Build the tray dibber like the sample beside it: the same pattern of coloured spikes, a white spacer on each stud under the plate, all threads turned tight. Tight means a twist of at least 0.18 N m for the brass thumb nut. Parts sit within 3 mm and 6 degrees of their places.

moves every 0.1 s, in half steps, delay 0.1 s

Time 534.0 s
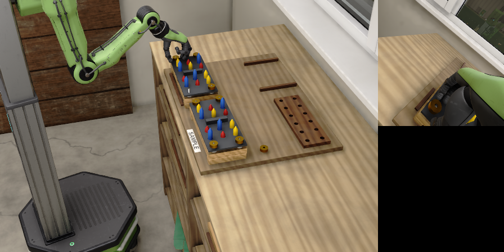C538 R481745676500600500590500543035t515522625i523572626m506572625r490540566e401729633

R491498517488472493500
R492498515487470491500
R496500507487474491500
R497500503486474490500
R496500501488474489500
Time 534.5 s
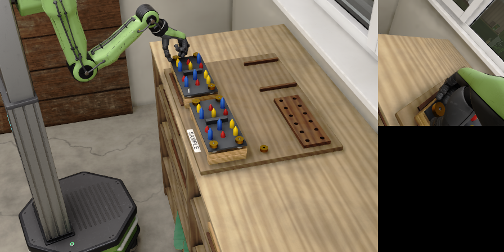C538 R479745678508599490578500562035t515522625i523572626m506572625r490540566e400728637

R496500501488476489500
R497500503488478489500
R499502502494486494500
hold
R500500500500500500500
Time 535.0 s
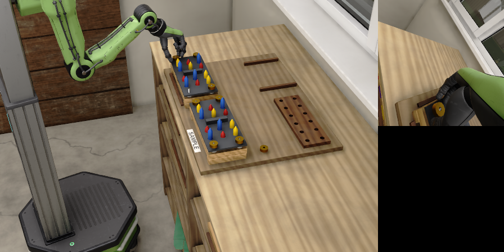C538 R479745678518597484566500575035t515522625i523572626m506572625r490540566e397728638

hold
Rt500505500i500495500m500496500
Rt500506500i500494500
Ri500494500m500495500
Rt500505500i500494500m500495500
Rt500505500i500494500m500495500
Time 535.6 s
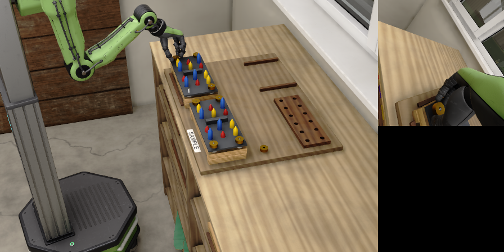C538 R479745678518597484566500575023t515527625i523565626m506566625r490540566e397728638

Rt500500499i500494500m500495500
Rt500499499i500498499m500495500
Rt500507498i500496498m500498499
Rt501520495i499491497m500494497r500500498
Rt503529490i498487496m500490495r500500497
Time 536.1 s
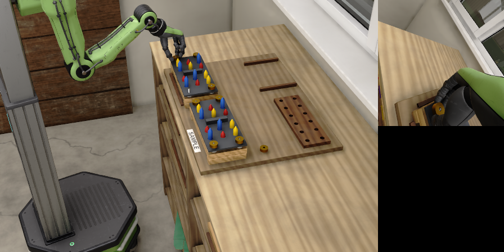C538 R479745678518597484566500575018t515529624i524561625m506563625r490540566e397728638

Rt503530489i497486495m499488495
R502500499506510505500m499488494r500500497
R504500499512522511500i497485494r500500497
R506500498515528514500
R505498496515528514500i498486495r500500497
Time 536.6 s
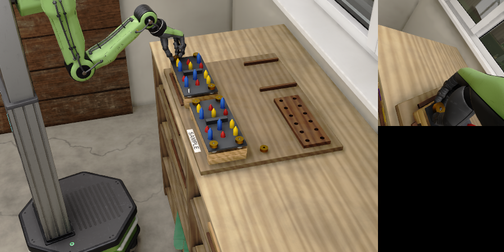C538 R479745678512599488574500568016t514531624i524560625m506563625r490540561e399728637

R505498496514528512500
R505500496516528510500
R503500495515530508500t506528489m500487495r500501498
R503500495516530510500
R503500495517530507500
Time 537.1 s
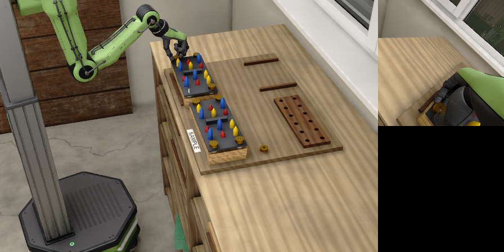C538 R479745678500600500589500546016t512531624i524560625m507564624r490541558e401728635

R503500495517530507500t508528489r500501499
R500500494519528507500
R500500494518528505500
R500502494520528504500t509528489r500501499
R500502494518526505500
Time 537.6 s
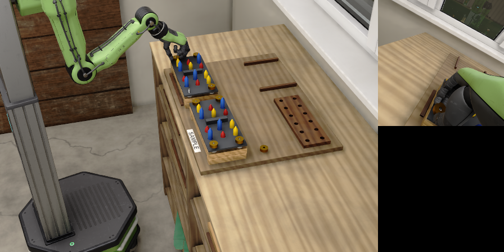C538 R480745678497598519598500519016t513531624i524559625m507564624r490542556e399729632

R501500496511516503500
hold
R499500498502502499500
hold
hold
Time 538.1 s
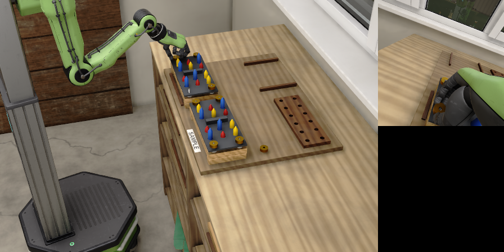C538 R480745678497597525599500512016t513531624i524559625m507564624r490543556e397729630

Rt507522492i498491496m499489496
Rt502508498i499497499m499496499
Rt500499500i500501500m500501500
Rt500498500i500502500m500502500
Rt500497500i500503500m500503500
Rt501496500i500504500m500504500
Rt501493500i500511500m500508500r500498504
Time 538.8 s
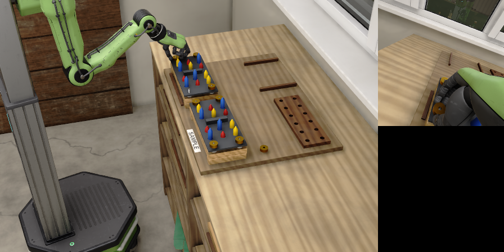C538 R480745678497597525599500512024t513527624i525563625m507567625r490543556e397729630

Rt502494500i499509500m500505500r500497506
R500500500t501497500i499506500m499502501r500498508
Rt501499500
R500498500r500500504
R500480500496496501500
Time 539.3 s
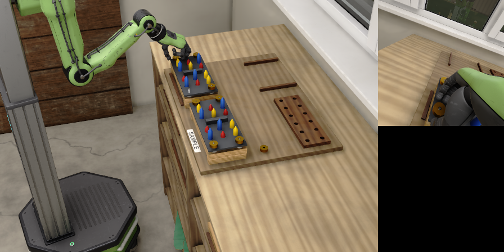C538 R480745678498597525599500512036t515521624i524572625m506572625r490540564e397729630

R500462500494492500500
R501462504487484498500r500500501
R501474504482474497500
R499480504480470496500
R499480504481470493500
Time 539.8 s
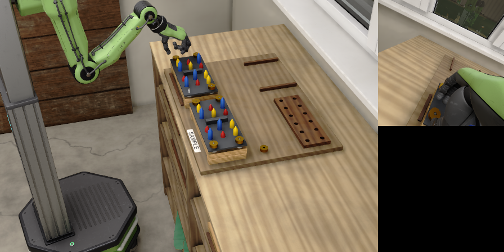C538 R480737677496599513597500526036t515521624i524572625m506572626r490540566e404728635

R499476504481470493500
R499476502484474495500
R499484502491484497500
hold
hold
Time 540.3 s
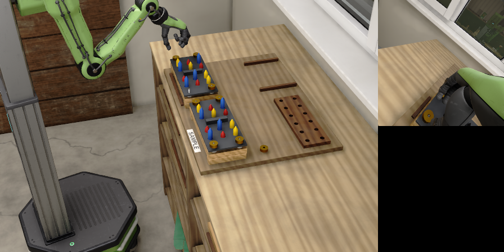C538 R480732678500600500589500546036t515521624i524572625m506572626r490540566e407727638

R500500500500500500500
B501500499
B510500490
B525499475
B539498456
R511506503 B544497448
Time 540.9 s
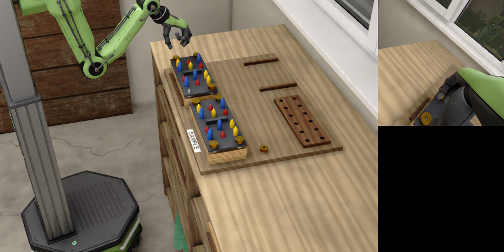C538 R488732675500600500591500541036t515521624i524572625m506572626r490540566e414727640

R508504500 B538498455
B524498470
hold
R487494500
hold
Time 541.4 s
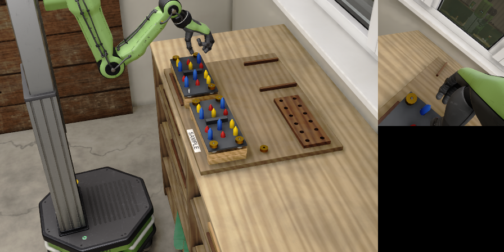C538 R499732667500600500595500533036t515521624i524572625m506572626r490540566e422727639

hold
hold
hold
R498498499
hold
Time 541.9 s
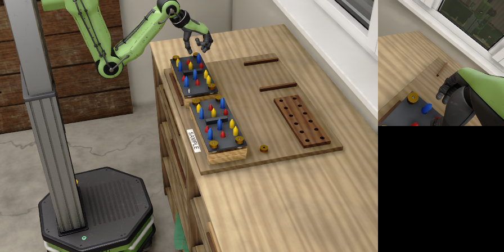C538 R500733668500600500594500533036t515521624i524572625m506572626r490540566e422727639

hold
hold
R502476499 B500500500
R502454493500502500500
R513460473500514500500
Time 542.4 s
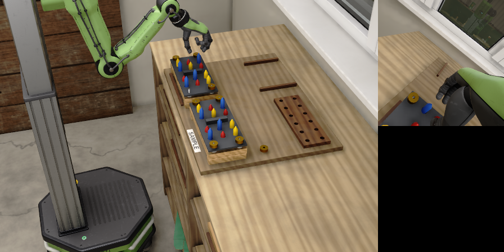C538 R500729668500600500594500533036t515521624i524572625m506572626r490540566e426727640

R523482451500528500500
R529500437500534500500
R531508432500536500500
R531510432500536500500
R531510432500536500500
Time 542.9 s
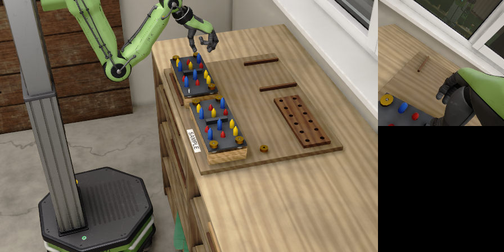C538 R507727652500600500600500503036t515521624i524572625m506572626r490540566e432725625

R531510430500536500500
R531510430500536500500
R530512428500536500500
R530512428500536500500
R533510429500536500500
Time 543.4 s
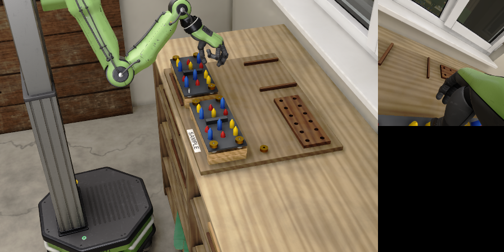C538 R514730635499600500596501472036t515521624i524572625m506572626r490540566e437720610

R533510429499536498500
R530510428498536499500
R530510428498536501500
R532510427498536501500
R533510425499536498500
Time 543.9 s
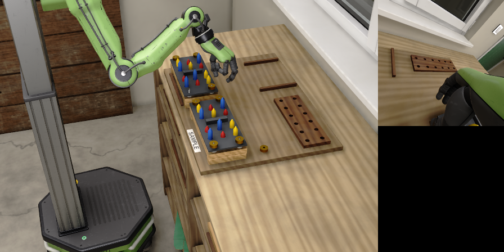C538 R523733617499600501581501442036t515521624i524572625m506572626r490540566e442714600

R533512423499536498500
R534512420498536501500
R536512414498536501500
R539512409499534498500
R541514404499532498500
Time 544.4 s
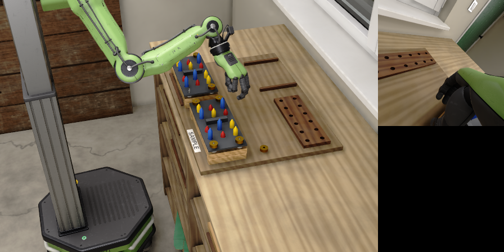C538 R534737593500600500555500417036t515521624i524572625m506572626r490540566e450707595

R542514399500528500500
R544516399500522500500
R544516399499514498500
R541516404
R536516412499498498500
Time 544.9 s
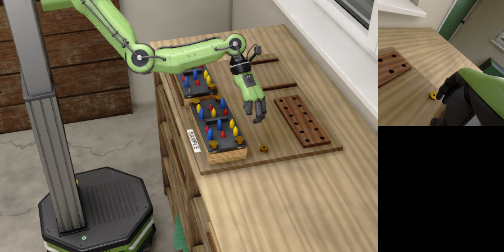C538 R545741569500600501539501408036t515521624i524572625m506572626r490540566e461696593

R524526440500492500500
R513534469498488501500
R505526488
hold
hold
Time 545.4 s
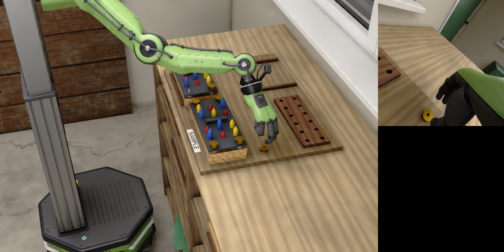C538 R550747557499600501545501411036t515521624i524572625m506572626r490540566e466691594

R499498502499500498500
hold
R500500500
hold
hold
